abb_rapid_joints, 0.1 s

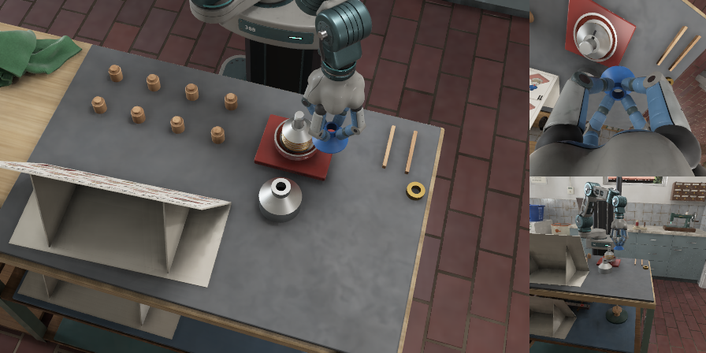R joints 34 -86 20 91 6 64 -20, 474 230 180, 9 4 -100, 39 92 7, 23, tips 0 -21 156, 22 0 156, 0 21 156, -21 0 156. Torso joints 567. Base. Camera 1201 278 1238, -48 -12 -87, -25 97 0
MoveAbsJ [33.9,-86.0,20.2,91.3,6.0,63.7,-20.2], vmax, fine, tool0;
g_MoveTo 23.4;
Set_thumb [0.0,-21.1,156.4];
Set_index [21.6,0.0,156.3];
Set_middle [0.0,21.3,156.5];
Set_ring [-20.9,0.0,156.2];
Set_torso [566.8];
Set_base [0.0,0.0,0.0];

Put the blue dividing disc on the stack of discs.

MoveAbsJ [35.2,-92.1,13.5,97.4,6.9,65.2,-16.8], vmax, fine, tool0;
g_MoveTo 8.6;
Set_thumb [0.0,-15.4,153.8];
Set_index [12.1,0.0,151.8];
Set_middle [0.0,11.5,152.4];
Set_ring [-12.1,0.0,152.4];
Set_base [0.1,0.0,0.0];
